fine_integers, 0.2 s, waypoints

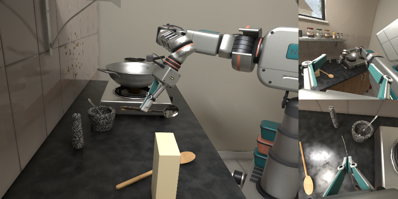R 500 -518 114, 36 -34 -87, -58 -81 8, 2. L 329 91 503, 9 -99 -7, -99 -8 -12, 144. Camera 1189 -79 429, -81 -49 -33, -54 84 6
49971,-51769,11418,27071,-8377,6769,170,32920,9058,50328,12720,-13058,13216,14400

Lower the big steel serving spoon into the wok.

48874,-52893,17318,26824,-8495,7372,1,32918,9045,50325,12730,-13059,13216,14400
